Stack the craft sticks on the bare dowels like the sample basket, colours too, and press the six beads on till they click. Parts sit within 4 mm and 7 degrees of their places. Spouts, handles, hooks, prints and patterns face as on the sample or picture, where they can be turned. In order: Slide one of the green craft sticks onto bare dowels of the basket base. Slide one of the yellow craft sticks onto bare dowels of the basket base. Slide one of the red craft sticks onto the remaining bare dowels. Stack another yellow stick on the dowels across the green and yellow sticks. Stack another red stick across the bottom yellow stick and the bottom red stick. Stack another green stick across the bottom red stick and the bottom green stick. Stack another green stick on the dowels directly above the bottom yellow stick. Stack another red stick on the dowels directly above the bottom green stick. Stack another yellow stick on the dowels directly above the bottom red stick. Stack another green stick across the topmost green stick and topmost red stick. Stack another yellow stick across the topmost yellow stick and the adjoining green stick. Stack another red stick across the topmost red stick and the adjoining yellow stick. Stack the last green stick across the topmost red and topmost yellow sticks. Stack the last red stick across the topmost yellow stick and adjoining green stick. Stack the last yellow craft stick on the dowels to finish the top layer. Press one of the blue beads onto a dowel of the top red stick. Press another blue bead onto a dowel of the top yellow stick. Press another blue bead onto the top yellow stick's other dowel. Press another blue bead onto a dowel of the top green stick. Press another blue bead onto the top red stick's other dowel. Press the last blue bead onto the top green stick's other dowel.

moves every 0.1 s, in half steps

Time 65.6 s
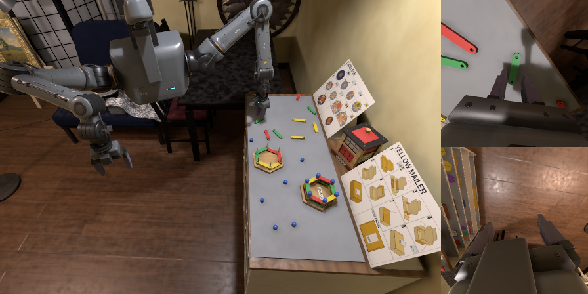C548 R385685388500600500404500472094e320600422 L545741525500600500443500582032e536598543

L501528496
L500532498
L500528500
L500520500
L502510500500498500500
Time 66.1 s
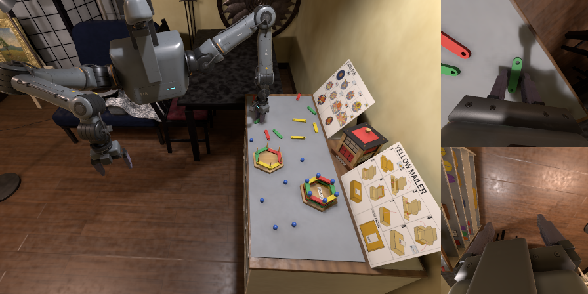C548 R385685388500600500404500472094e320600422 L545748525500600500443500582032e540605543

hold
hold
L498500500500500500468
hold
hold
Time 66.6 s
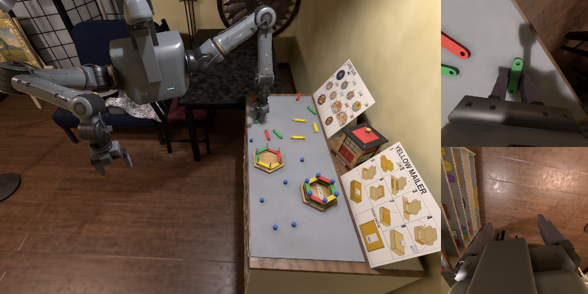C548 R385685388500600500404500472094e320600422 L544749525500600500442500581022e540606543

hold
hold
hold
L500498500
L500484500
L501466496
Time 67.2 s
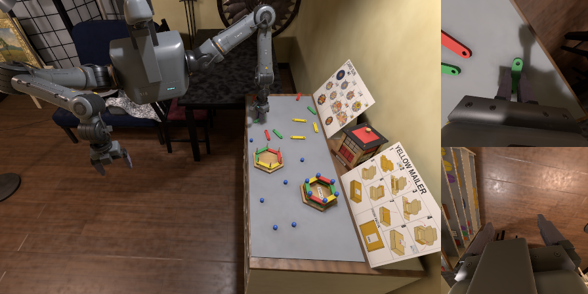C548 R385685388500600500404500472094e320600422 L544746525500600500442500581017e539604543

L504444483500502500500
L505430462500504500500
L509442432500504500500
L512466406
L513482394500504500500
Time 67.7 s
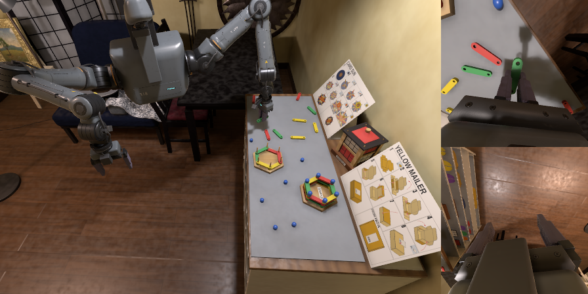C548 R385685388500600500404500472094e320600422 L547733508500600500444500583017e534595540

L513486392
L513488392500502500500e526526461
L513488392500504500500e526528455
L512488389e523528448
L511488391498504500500
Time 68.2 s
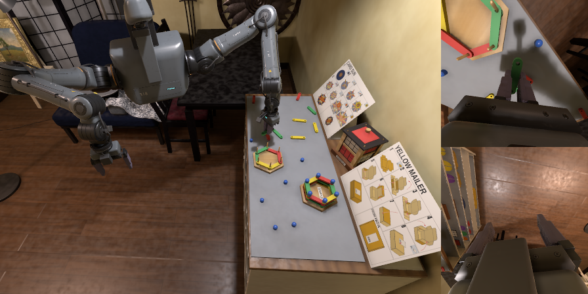C548 R385685388500600500404500472094e320600422 L550729478500600501447499585017e541602528

L513486392
L514486390498504500500
L514490390
L512494389498504500500
L511500393
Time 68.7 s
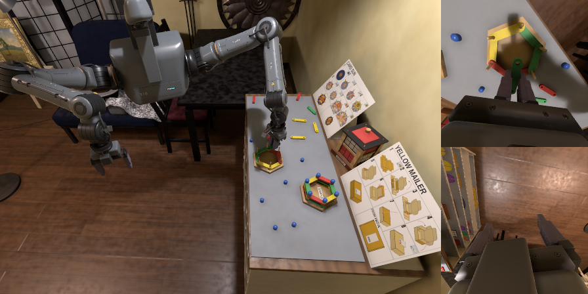C548 R385685388500600500404500472094e320600422 L553727448500600500450500586017e541606506

L510506404
L508508430500502500500
L505506456
L503502480498502500500
hold
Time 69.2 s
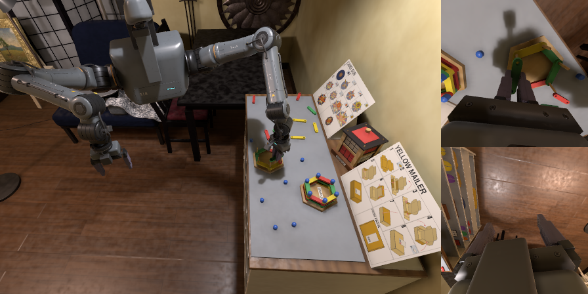C548 R385685388500600500404500471094e320600422 L554728434500600500451500587017e538610491

hold
hold
L500508498502498500500
L500514498
L500514500
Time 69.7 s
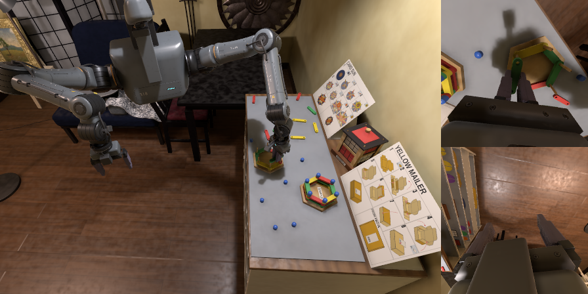C548 R385685388500600500404500472094e320600422 L554730434500600501450499587017e538611490

L500514500
L500518500
L500524500
L500534500
L500540500
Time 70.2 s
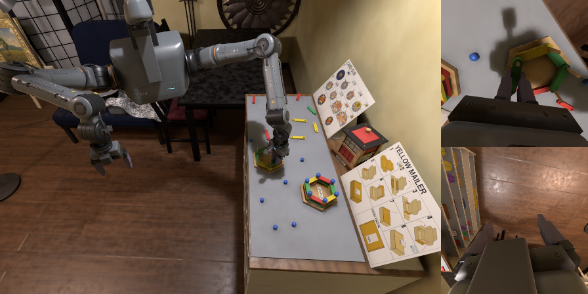C548 R385685388500600500404500472094e320600422 L554737434500600501450499587017e538614488

L500530500
L500518500
hold
L500502500
hold
hold
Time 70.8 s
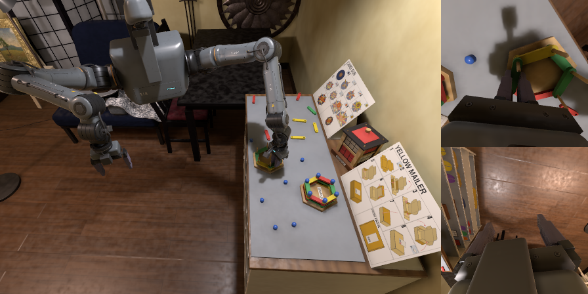C548 R385685388500600500404500471094e320600422 L554741434500600500450500587017e538617486

L500500500500500500515
hold
hold
hold
L500498500
L500488500
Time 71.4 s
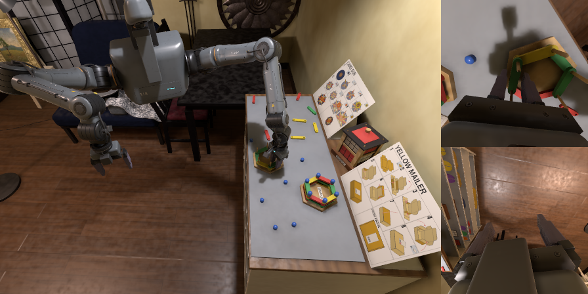C548 R385685388500600500404500472094e320600422 L554741434500600500450500587032e538617486

L500472500500498500500
L501452502500492500500
L500440506500484500500
L498444516500474500500
L499458529500468500500
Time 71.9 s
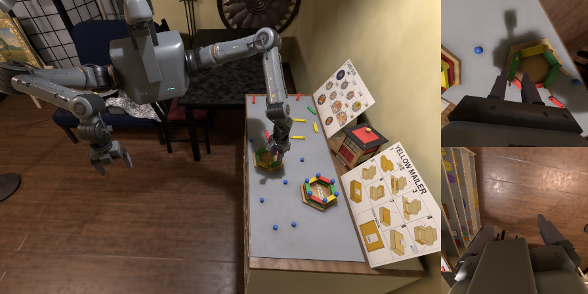C548 R385685388500600500404500472094e320600422 L554728436500600500440500580032e538610493

L498478547500466500500
L499494560502466500500
L499504568502466500500
L498510574500464500500e524518576
L497512578500464500500
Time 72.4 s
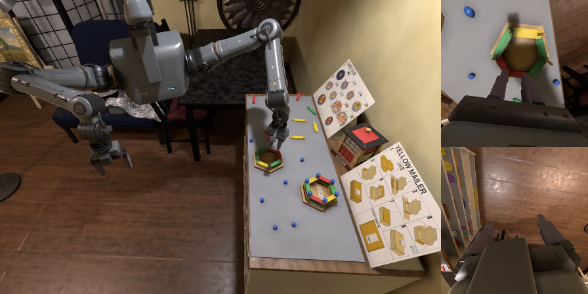C548 R385684388500600500404500472094e320600422 L554726452500600500417500556032e544610511

L497512578500466500500
L498512574500466500500
L498514574500466500500
L495514575500466500500
L495516575502464500500
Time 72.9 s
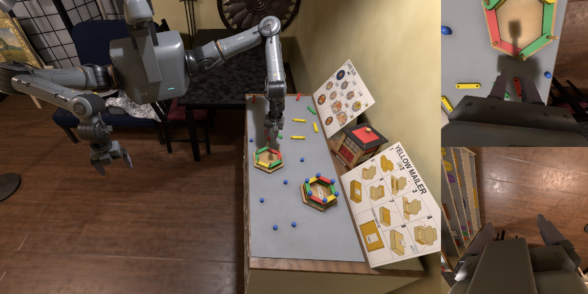C548 R385685388500600500404500472094e320600422 L553730473500600499403500526032e546615532

L497520569502464500500
L498526565500466500500
L499534560500468500500
L499536551500470500500
L499528535500478500500
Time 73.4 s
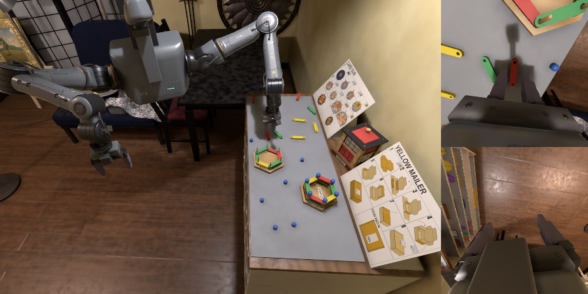C548 R385685388500600500404500472094e320600422 L553738490500600500400500494032e544614541

L499518520500488500500
L499510510500494500500
hold
hold
hold
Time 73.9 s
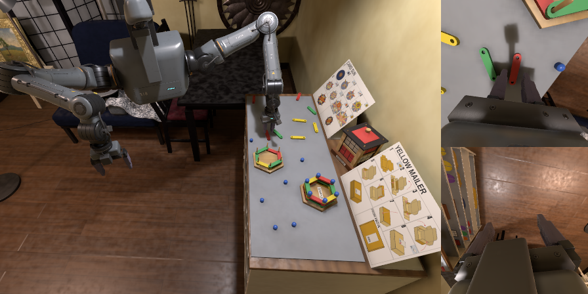C548 R385685388500600500404500472094e320600422 L553740493500600500401500488032e544614542

L500508500
L500518500
L500528498
L500532498500500498500
L500528500
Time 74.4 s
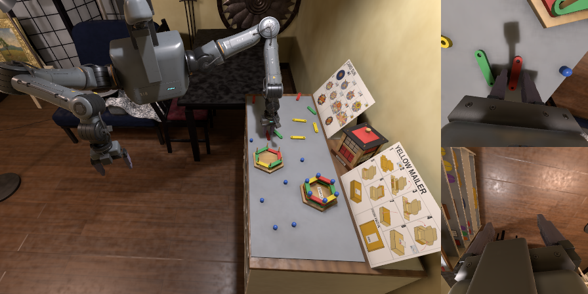C548 R385685388500600500404500472094e320600422 L553747493500600500401500488032e546619541

L498520500
L500510500
hold
hold
L500500500500500500468
hold
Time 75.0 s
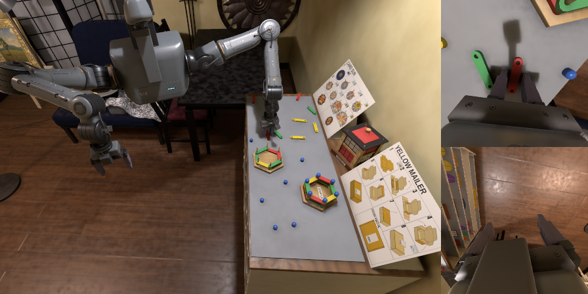C548 R385685388500600500404500471094e320600422 L553749493500600500401500488032e547622541

hold
hold
hold
hold
L500496500
L500486500
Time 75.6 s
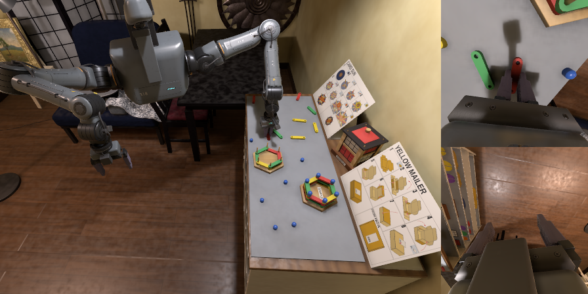C548 R385685388500600500404500472094e320600422 L553748493500600500401500488017e547621541

L499470498
L495446488500504500500
L490428473500506500500
L478436447501506502500
L470454424501506502500e510514476
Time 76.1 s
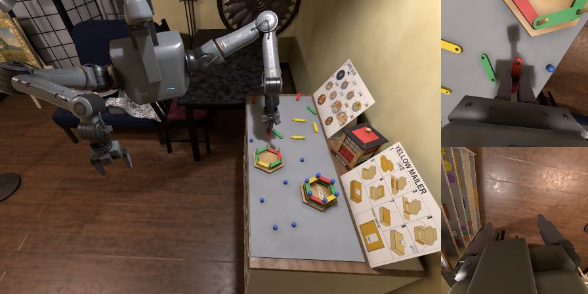C548 R385685388500600500404500472094e320600422 L551735488501600500400501491017e544614541

L463468416500506500500
L465476417500506500500
L470482422500506500500e517526449
L472486425e501480422
L470488422498506500500e490456409
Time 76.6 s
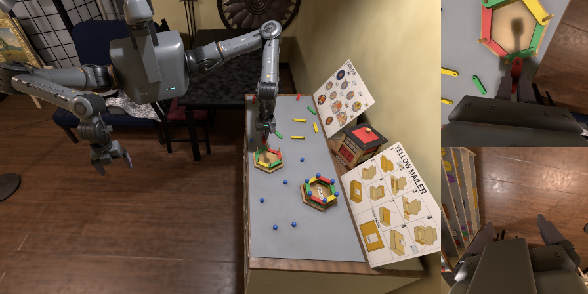C548 R385685388500600500404500471094e320600422 L541728465500600501400500496017e548618526

L467498419e485466405
L466506421500506502500
L474506440
L483504461
L494502484498502500500
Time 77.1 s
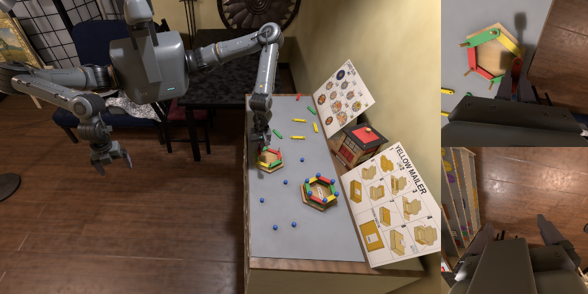C548 R385684388500600500404500472094e320600422 L534728447500600501400500500017e543612505

L499500496
hold
hold
L500506500
L500512500500498500500
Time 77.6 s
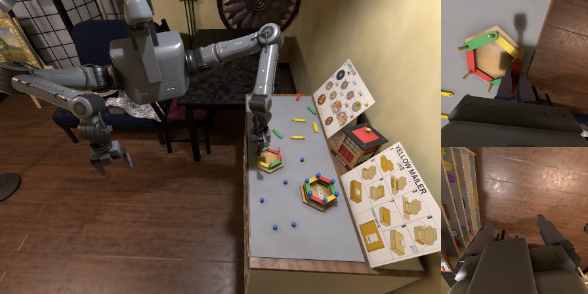C548 R385685388500600500404500472094e320600422 L533729447500600500400500501017e543612504

L500514500
L500514500
L500520498
L500526500
L500534500
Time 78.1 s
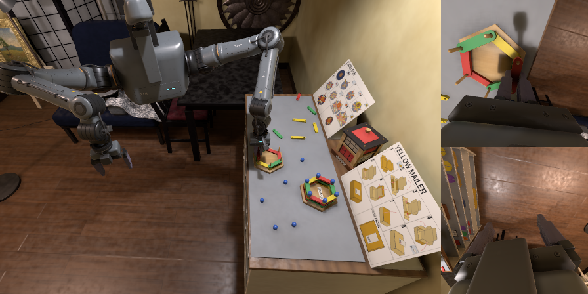C548 R385685388500600500404500472094e320600422 L533735447500600500400500500017e544615502

L500538500
L500528500
L500516500
L500508500
hold
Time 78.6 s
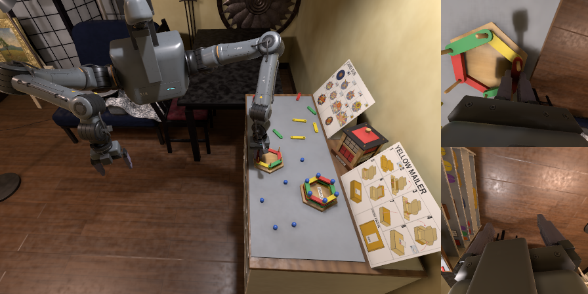C548 R385685388500600500404500471094e320600422 L533741447500600500400500500017e544618499

hold
L500500500500500500515
hold
hold
hold
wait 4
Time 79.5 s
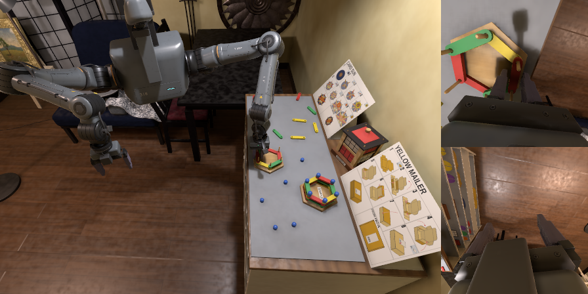C548 R385685388500600500404500472094e320600422 L533741447500600500400500500032e544618499

L500492500
L500480500
L502462500500496500500
L504446501500488500500
L513446507502478500500
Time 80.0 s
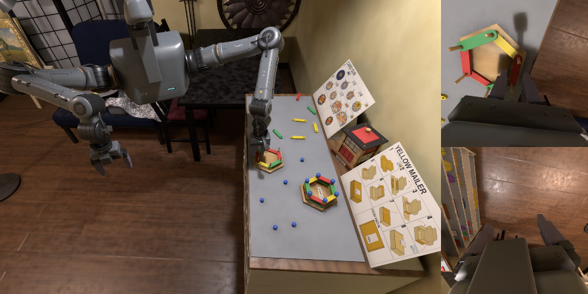C548 R385685388500600500404500472094e320600422 L534734447500600500400500498032e544614503

L523462516502470500500
L537480526500464500500
L549496533500464500500
L557506537500464500500
L557510537500464500500e516530551
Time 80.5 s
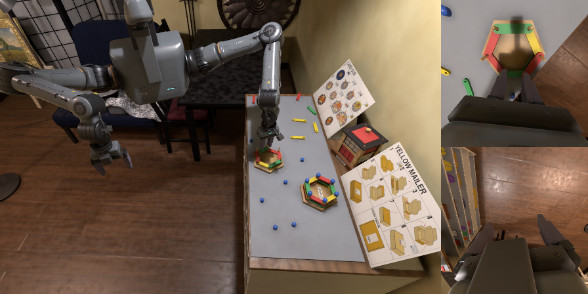C548 R385685388500600500404500472094e320600422 L545728454500600500406500465032e547616515

L557510537500464500500e513532547
L559510538500464500500e510528544
L559508538500464500500e508528543
L559508538500464498500e506528534
L559510538500464498500
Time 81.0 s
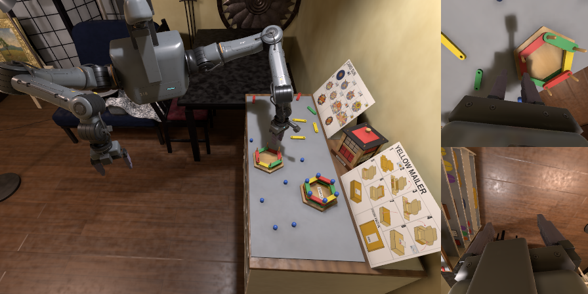C548 R385685388500600500404500472094e320600422 L561730464500600500424500435032e550624528

L559510538500466500500
L559508538500466500500
L559508538500464498500
L557510537500464498500
L557510537502464500500
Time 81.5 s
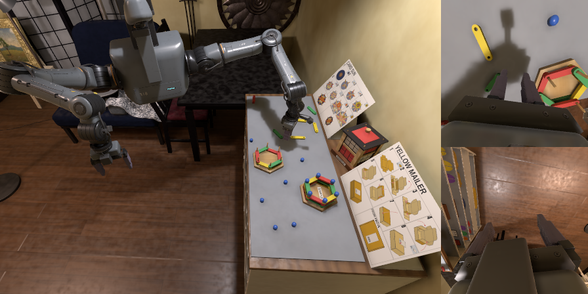C548 R385685388500600500404500472094e320600422 L577733474500600499451499413032e550631535

L557510537502464500500
L553514534500464500500
L549520533500466498500
L549524533500468498500
L541524525500472500500
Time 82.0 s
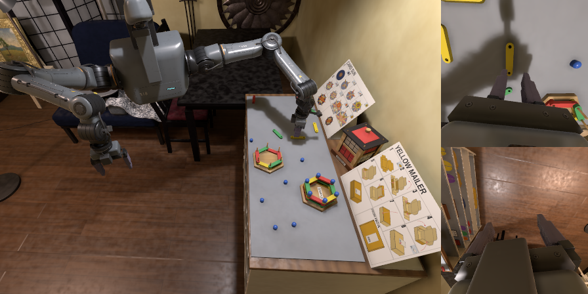C548 R385685388500600500404500472094e320600422 L592738484500600500482500402032e551636536

L527518517500482500500
L515510508500490498500
hold
hold
hold
hold
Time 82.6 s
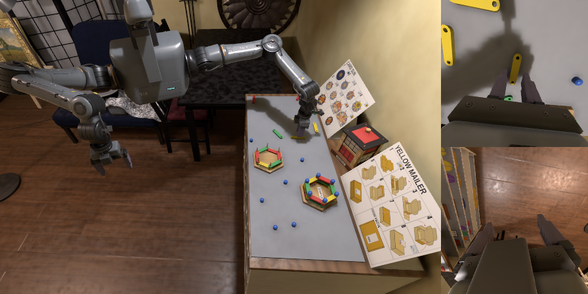C548 R385685388500600500404500472094e320600422 L596740486500600500492500400032e551637535

L500510500
L498520500
L498528500500502500500
L499532498
L500530498
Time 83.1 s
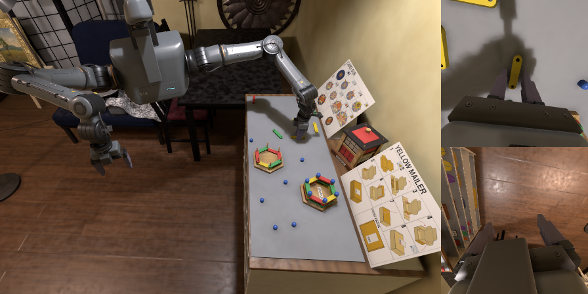C548 R385685388500600500404500472094e320600422 L595746486500600500491500400032e551637532

L500520498
L500510500
hold
hold
L500500500498500500468
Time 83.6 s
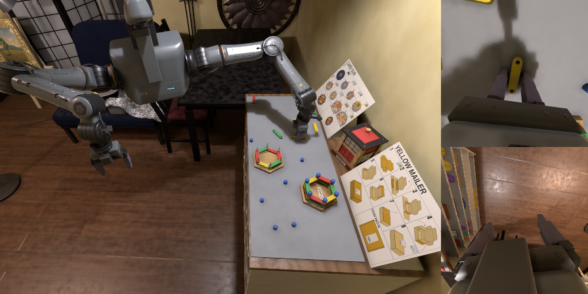C548 R385685388500600500404500471094e320600422 L595749486500600500491500400032e551637530

hold
hold
hold
hold
hold
L500498500
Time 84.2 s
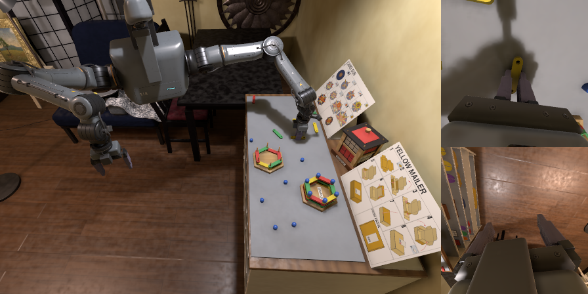C548 R385685388500600500404500472094e320600422 L595749486500600499491499400017e551638531

L500486500
L500472500
L495456497502506500500e497508526
L488446491502512500500e496514530
L475444483500516500500e495494521
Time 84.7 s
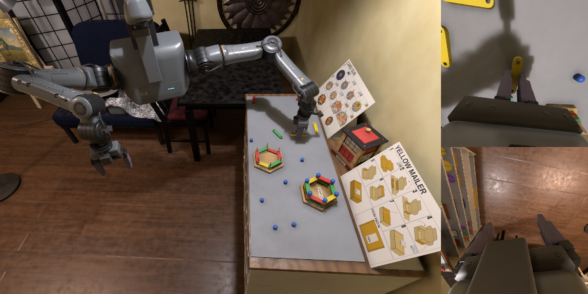C548 R385685388500600500404500471094e320600422 L594741485500600500487500401017e551640537

L454448470500520500500e495454503
L433454454500522500500e495438488
L420466449501522502500e496452484
L417474446500522502500
L415482443500522502500
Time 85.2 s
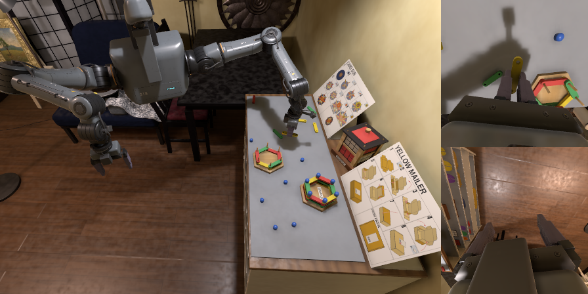C548 R385684388500600500404500472094e320600422 L576729473500600500466500406017e550628535

L418488442500522502500
L423498445500522500500
L432504452500518500500
L451506467500512502500
L470504480500508502500
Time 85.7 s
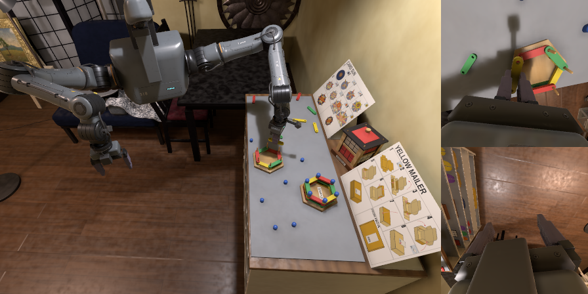C548 R385685388500600500404500472094e320600421 L556728460500600500450500413017e549622524

L488502491
hold
hold
L502506500498498500500
L500512500499496498500
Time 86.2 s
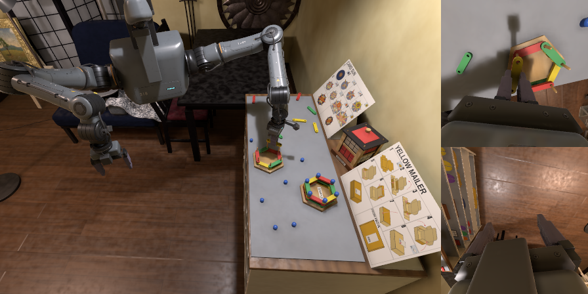C548 R385685388500600500404500471094e320600422 L555729459500600500449500414017e549622523

L500514500
L500514500
L500520500
L500526500
L502534500
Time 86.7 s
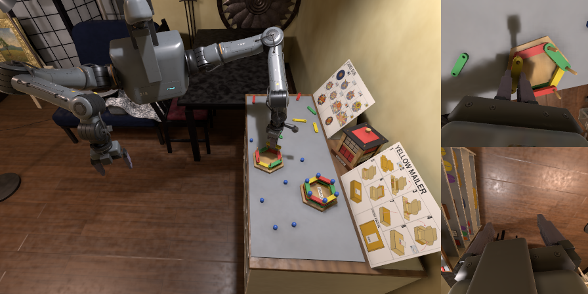C548 R385685388500600500404500472094e320600422 L555733459501600500450500413017e549623521

L502536500
L500530500
L500518500
L500508500
hold
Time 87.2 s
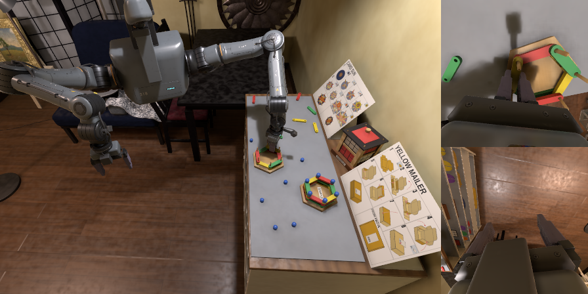C548 R385685388500600500404500472094e320600421 L555741459501600500450500413017e550625518

hold
L500500500500500500515
hold
hold
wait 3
L500496500
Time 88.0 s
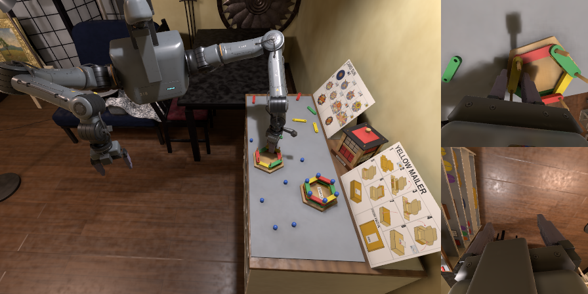C548 R385685388500600500404500472094e320600422 L555741459501600500450500413032e550625518

L500484500
L500468502500502500500
L502448509500510500500
L507438520500520500500
L518462544500526500500
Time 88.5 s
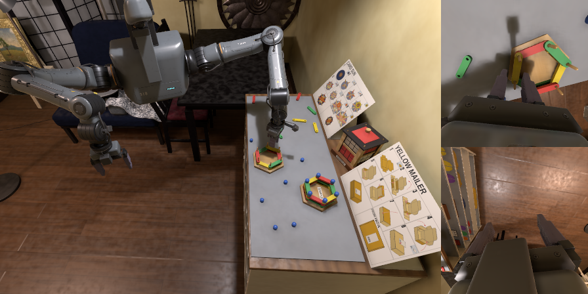C548 R385685388500600500404500472094e320600422 L556730461501600499444500417032e549623525

L523496566502528500500e497510561
L525518579502530500500e489486551
L530524584500530500500e483464543
L533528589500532500500
L531536590502532500500
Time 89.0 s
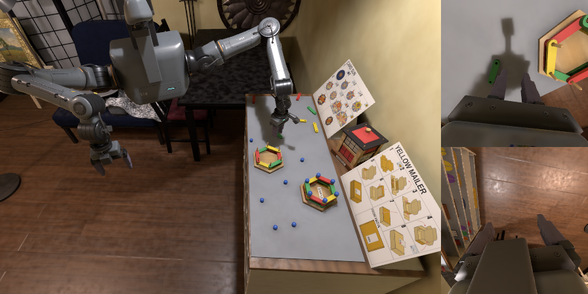C548 R385685388500600500404500472094e320600422 L563733482500600499422500437032e546618539

L525538579502528500500
L519530554500520500500
L512518532500512500500
L505508514
hold
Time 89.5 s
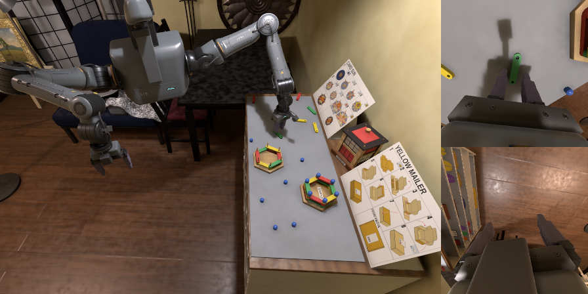C548 R385685388500600500404500472094e320600422 L568740495500600500413500451032e545615541

hold
L498510500
L498520500
L499530498
L500534498
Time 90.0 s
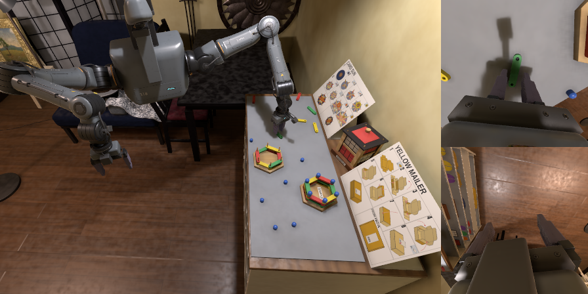C548 R385685388500600500404500472094e320600422 L568744495500600500413500451032e546619540

L500530500
L500520500
hold
L500502500
L500500500500500498468
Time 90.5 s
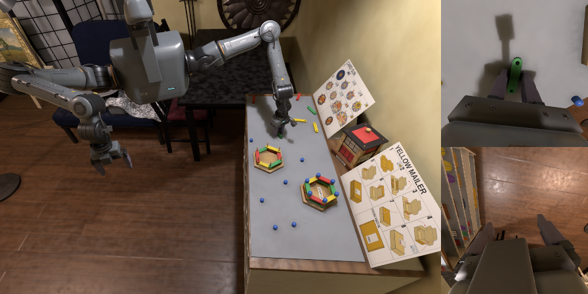C548 R385685388500600500404500471094e320600422 L568749495500600500413500451032e548623540

hold
hold
hold
hold
hold
L500498500
